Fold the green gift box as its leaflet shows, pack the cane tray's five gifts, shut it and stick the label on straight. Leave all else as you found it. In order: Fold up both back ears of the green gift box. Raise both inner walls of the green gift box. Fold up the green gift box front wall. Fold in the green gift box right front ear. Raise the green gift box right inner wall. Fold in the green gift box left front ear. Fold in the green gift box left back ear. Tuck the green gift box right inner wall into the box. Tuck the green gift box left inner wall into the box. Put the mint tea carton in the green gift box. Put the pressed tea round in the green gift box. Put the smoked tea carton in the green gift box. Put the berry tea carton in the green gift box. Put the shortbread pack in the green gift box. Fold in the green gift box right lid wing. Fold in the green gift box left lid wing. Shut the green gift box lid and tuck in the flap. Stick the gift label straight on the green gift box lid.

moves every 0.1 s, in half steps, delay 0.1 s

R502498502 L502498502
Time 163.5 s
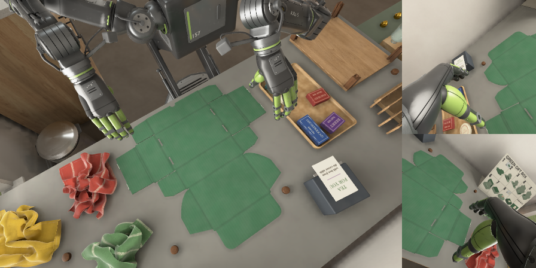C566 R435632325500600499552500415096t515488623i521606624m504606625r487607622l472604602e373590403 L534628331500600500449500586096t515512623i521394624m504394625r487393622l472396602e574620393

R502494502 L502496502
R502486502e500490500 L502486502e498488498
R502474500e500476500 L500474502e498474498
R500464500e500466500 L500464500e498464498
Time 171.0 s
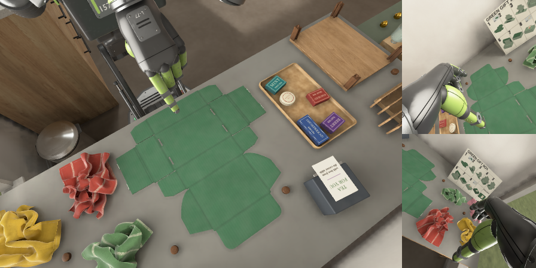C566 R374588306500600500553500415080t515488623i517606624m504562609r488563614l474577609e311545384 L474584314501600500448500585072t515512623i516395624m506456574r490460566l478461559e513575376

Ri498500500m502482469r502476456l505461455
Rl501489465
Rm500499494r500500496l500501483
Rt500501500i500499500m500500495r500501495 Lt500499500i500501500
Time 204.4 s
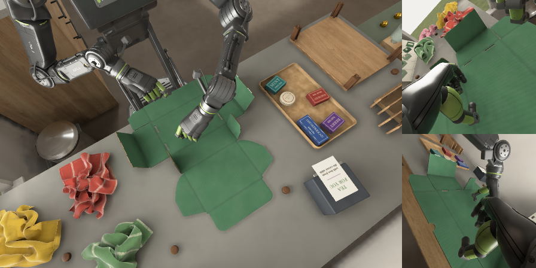C566 R451666363524596488586473456030t516516607i516578608m506544574r490540566l478539560e348655386 L481679330499600500584500554029t516484607i516422607m506457574r490460566l479461560e521628414

R520542543494528494500 L504534505501500498500
R510554532494518494500 L504520505
R501564522494508494500 L506520506
R496552510494502494500 L506524506
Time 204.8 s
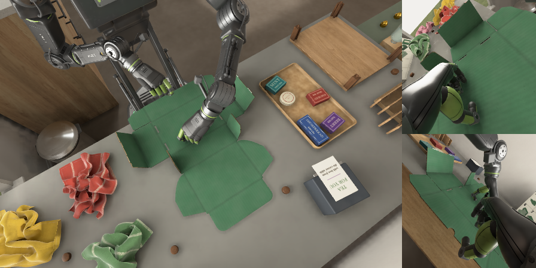C566 R455676371525595481575468442030t516516607i516578608m506544574r490540566l478539560e352657409 L481684331500600500584500554029t516483607i516422607m506457574r490460566l479461560e519630414

R497524501 L506524506
Lt500502500i500501501
hold
Lt499502501
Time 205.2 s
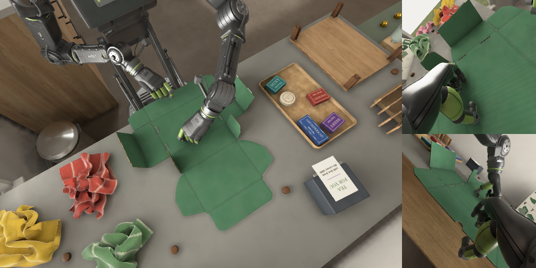C566 R454681372527594479574465443030t516516607i516578608m506544574r490540566l478539560e349655412 L481684331500600499584500554029t516483606i516421607m506457574r490460566l479461560e519630414

Lt499503501
Li499502502
R505500496
L507524507502500501500t499503501
L507524507
hold
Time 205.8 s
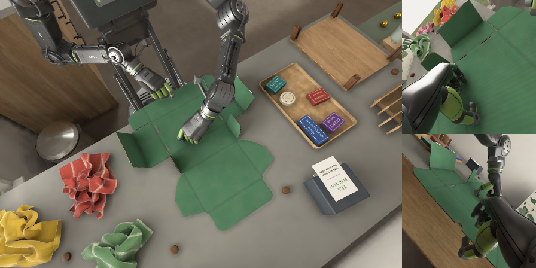C566 R455681371527594479574465443030t516516607i516578608m506544574r490540566l478539560e350656412 L481684331500600499584501554029t516484607i516423607m506457574r490460566l479461560e519630414

hold
R501516498
R502532497
R505534492
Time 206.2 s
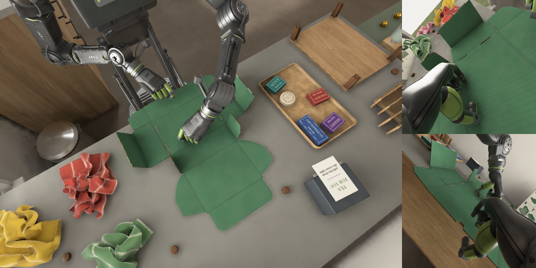C566 R455683371527594479574466443030t516516607i516578608m506544574r490540566l478539560e349656412 L481684331500600499584501554029t516484607i516423607m506457574r490460566l479461560e519630414

R511528483
R516516475
R518508468 Lt500503501
R514482471502500504500i499504503
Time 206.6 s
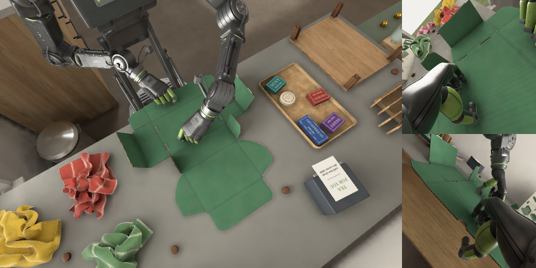C566 R457686368528593478574464443029t516516607i517575605m506544574r490540566l478539560e351656410 L481684331500600499584501554029t516484607i516422608m506457574r490460566l479461560e519630414

R512454477503500507500i499504503
R517436473506500509500e543516454 Li500500501
R523434463510500514500t500501499i500500499e565520442
R531446451510500514500t499502499i500499499e576516425
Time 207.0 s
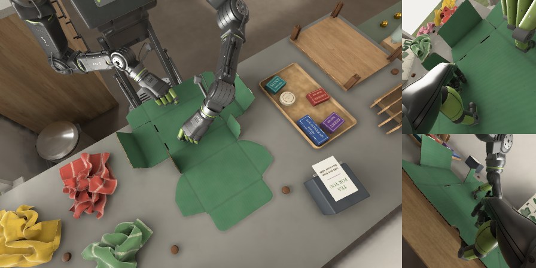C566 R460676362522596483576472442033t518513608i516579608m506544574r490540566l478539560e360660400 L481684330500600499584501554029t515484607i516423607m506457574r490460566l479461560e519630414

R540458437509500513500t498502500i501495500e571506406
R540478429504500505500e553498413 Li499499502
R537494431498500496500i501494500e529494443
R527512442492500490500i501495500 Lt502503500
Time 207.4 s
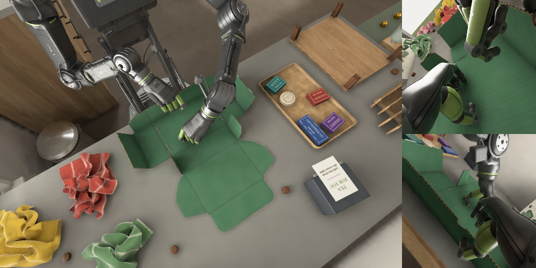C566 R466671351518597486577477441030t518513608i517574608m506544574r490540566l478539560e370661387 L482684330500600499584501554029t515484607i516423608m506457574r490460566l479461560e519630414

R519522451490500489500i500495500
R510520469494500491500t497503500i500499500
Rt497505500i500498499m500500499r500501499l500500499
Rt498507498i501497498m500500498r500501498l501500498 Lt503503500
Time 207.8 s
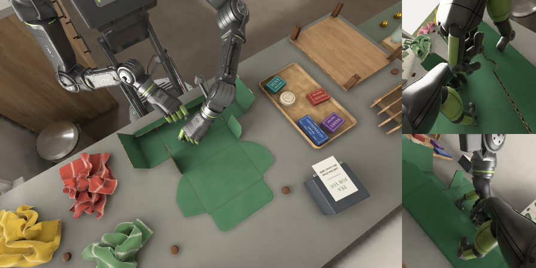C566 R470673344524595482576470442027t518515608i517570608m506544574r490540566l478539559e370660383 L482684330500600499584501554029t515484607i516423608m506457574r490460566l479461560e519630414

Rt498507498i501496499m500500497r500500498 Li499498501
Rt499508498i501495499m500500497r500500497l500500498
Rt499507498i501495499m500500497l500500498
Rt499508499i500495499r500501498
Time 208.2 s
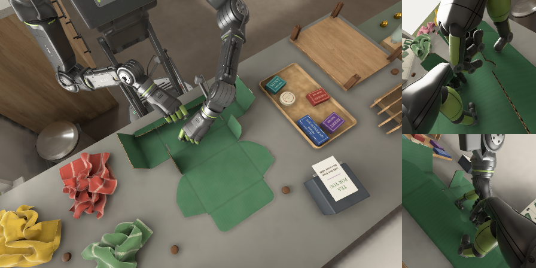C566 R470673344524595482576469442019t518520606i518565606m506544571r490540563l479540557e369660383 L482684330500600499584501554029t515484607i516423607m506457574r490460566l479461560e519630414

R500498500499500502500t499508499i500496499m500500498l500500499 Lt504504501i499498502
R485478524505500510500t499508499i500497499r500501498l500501499
R472454548513500517500t500503501i499506502m500501503r500500502l500500502
R461438551511496516500t500500501l500500502 Li499497502
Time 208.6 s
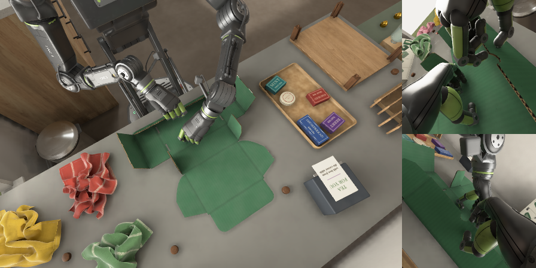C566 R467670347520597484577475441009t517528605i518561605m506544568r490541561l478540556e370660383 L482684330500600499584501554029t515484607i516423607m506457574r490460566l479461560e519630414

R456438536505490510500 Lt504503500
R447454514498480506500t500499501m500500502r500500502l500500502
R439474495495472504500m500499503r500500502 Lt505504500
R433484486493466503500t500499500m500499502
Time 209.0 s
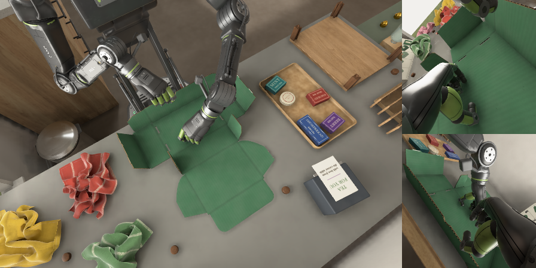C566 R455659353515598487585481452014t517527607i517567607m506544573r490541565l478540559e364658378 L482684330500600499584501554029t515484607i516423607m506457574r490460566l479461560e519630414

R432486483493466500500r500499501l501499501
R432486483493466500500 Li499496502
R434486484492466502500
R435486483492466502500 Li499496501
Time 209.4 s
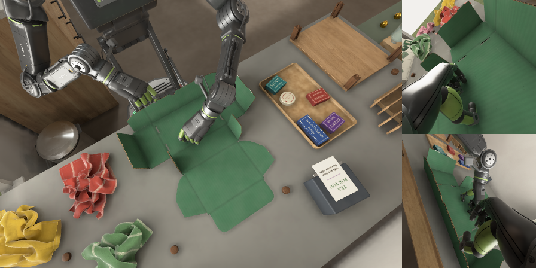C566 R442656350517597485594479474014t517526606i517567607m506544574r490540566l479539560e347650372 L482684330500600499584501554029t515484607i516423607m506457574r490460566l479461560e519630414

R440488483493468500500 Lt505504500
R461492490497480501500
R488496497500494500500 Lt505504501
hold
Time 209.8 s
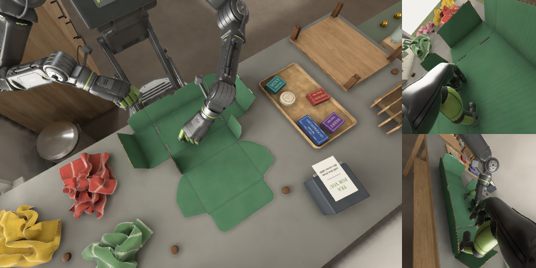C566 R432654348519597484598479493014t517526606i517567607m506544574r490540566l479539560e328634366 L482684330500600499584500554030t516484607i516422607m506457574r490460566l479461560e519630414

hold
Li499497502
hold
R502500501
R503500502 Lt505504500
hold
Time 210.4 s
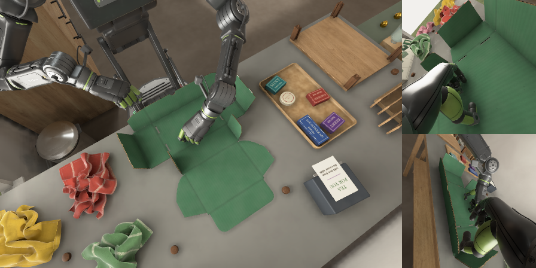C566 R432654348519597484597479492014t517526606i517567607m506544574r490540566l479539560e328634366 L482684330500600499584500554030t516484607i516422607m506457574r490460566l479461560e519630414

hold
R502500501
hold
Rt500500501i500501502
Rt500494509i498509511 Li499497502
Rt500482517i497523517 Lt505503500
Rt500471516i498530514
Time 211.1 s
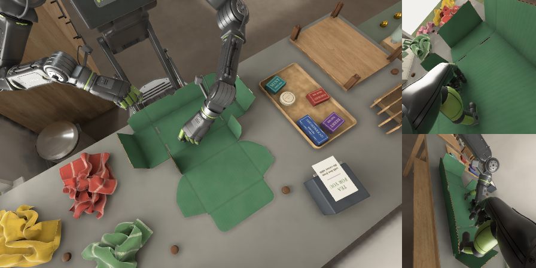C566 R432655348520597484597479492021t518523612i516573615m506544574r490540566l479539560e328634366 L482684330500600499584500554030t516484607i516422607m506457574r490460566l479461560e519630414

Rt499471508i500524505
Rt498479500
Rt498490498i501506498
hold
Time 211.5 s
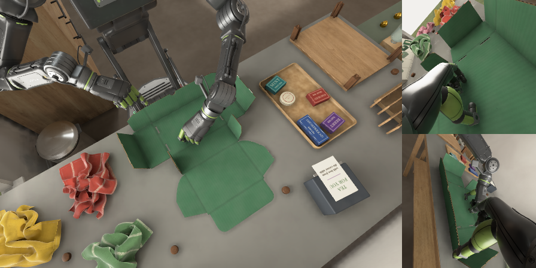C566 R432655348520597484597479492067t516490623i515599626m506544574r490540566l479539560e328634366 L482684330500600499584501554030t516484607i516422607m506457574r490460566l479461560e519630414

hold
Rt500499500
hold
hold
R494500501500496500500t500501500i500499500
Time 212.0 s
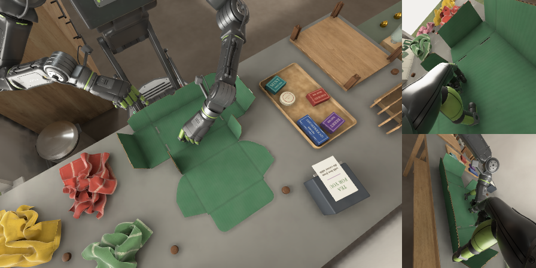C566 R432655348520597484597479492070t515488623i515603625m506544574r490540566l479539560e328634366 L482684330500600499584501554030t516484607i516422607m506457574r490460566l479461560e519630414

R462502504500484500500t500512502i500488501
R431508504500474500500t500511501 Li499498502
R441534500500476500500t500514500i500492499
R467564496500486500500t500511500i500492499
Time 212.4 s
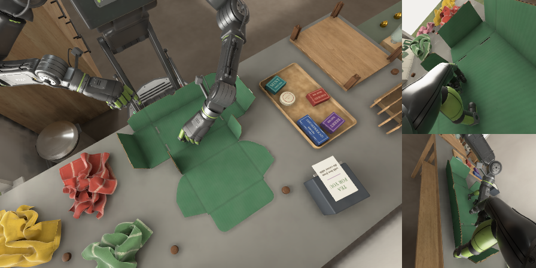C566 R424655349521597486598479503056t515497625i515592626m506544574r490540566l479539560e317621366 L482684330500600499584501554030t516484607i516422607m506457574r490460566l479461560e519630414

R487586494500494500500t500513500i500490500
R501590491t500514500i500488500
R513552472t500512500i500488500e522538502
R517506454t500510500i500489500e522524483
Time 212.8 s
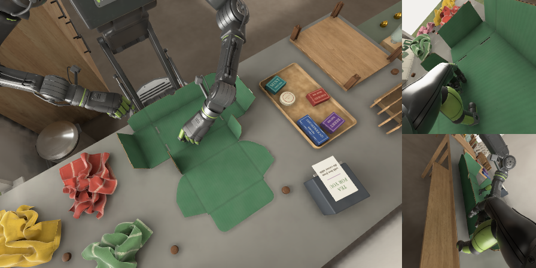C566 R420674347522597488597479509032t515514624i515579626m506544574r490540566l479539560e316621369 L482684330500600499584501554030t516484607i516422607m506457574r490460566l479461560e519630414

R518486445500504500500t500508500i500495500
R521486447500510500500t500492500i500510500
R525488457502518501500t500487500i500514500 Lt504503500
R529488469499526502500t500494500i499506500
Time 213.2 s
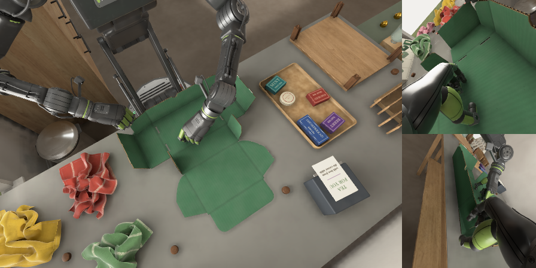C566 R424672337522597487598479506023t515520625i516574626m506544574r490540566l479539560e320624365 L482684330500600499584501554030t516484607i516422607m506457574r490460566l479461560e519630414

R538486493499530502500t500489500i499514499
R543482518500530500500t500496500i499510499
R544482535500526500500t500493500i500514499
R544486542497522501500t500500499i500503500
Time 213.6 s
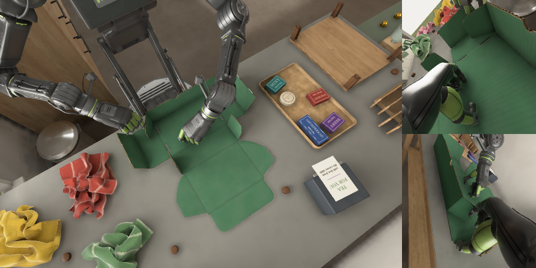C566 R431669334518597484597479486044t515507625i515588625m506544574r490540566l479539560e328635368 L482684330500600499584501554030t516484607i516422607m506457574r490460566l479461560e519630414

R548492540494514501500t500510499i501489500m500500499r500500499l500501499
R552496538493506503500t501521498i502476499m500500497r500500497l500500497
R551502539494502501500t502530496i503469496
R544502539t503535491i504466491m500500497r500500497l501500497 Lt503503500
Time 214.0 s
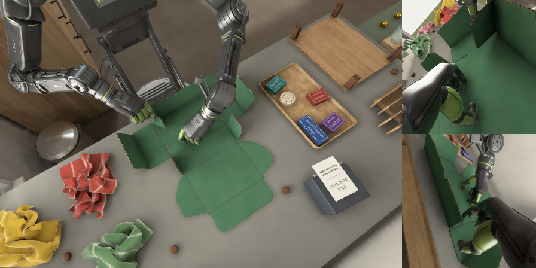C566 R440667342516597479595479476031t515515624i516579625m506544573r490540565l479539559e340648375 L482684330500600499584501554030t516484607i516422607m506457574r490460566l479461560e519630414

R525502528t499490501i498511501m500500503r500500502l500500502
Rt499477504i497525504m500500502l500500502
Rt498471505i496529504m500500503l500500503 Lt503503501
Rt499483501i498510500r499500502
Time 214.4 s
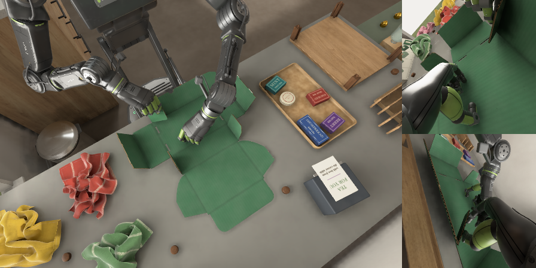C566 R446668347516596478595479475018t515524623i516572625m506543573r491540565l479539558e346652378 L482684330500600499584501554030t516484607i516422607m506457574r490460566l479461560e519630414

Rt500490500i499503500
Rt501498500i500500501
Rt501505500i501499500
R496500502t501493500i501514499
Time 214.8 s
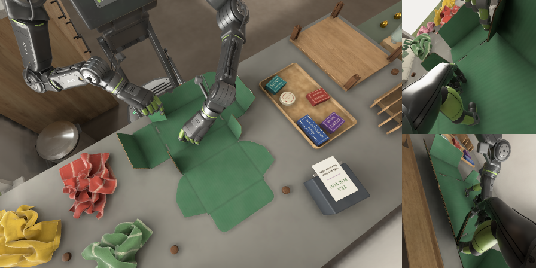C566 R446668347516596478595479476041t514507624i514583625m506544574r490540566l479539560e346652378 L482684330500600499584501554030t516484607i516422608m506457574r490460566l479461560e519630414

R485504505t501479498i502527496e483494513
R475506506t501475497i502528495e473490516 Lt502503501
R472506506t500487499i502518495e468486513
R483504508500506500500t500507501i500493502e484496521
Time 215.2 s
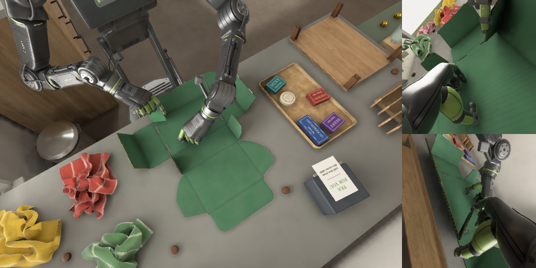C566 R443669348516596478595479476068t515492623i516607623m506544574r490540566l479539560e343651380 L482684330500600499584501554030t516484607i516422608m506457574r490460566l479461560e519630414

R501500510500518500500i499485504
R511500512501528503500i499485504
R516498512499532502500t500503501
R516498512499532502500
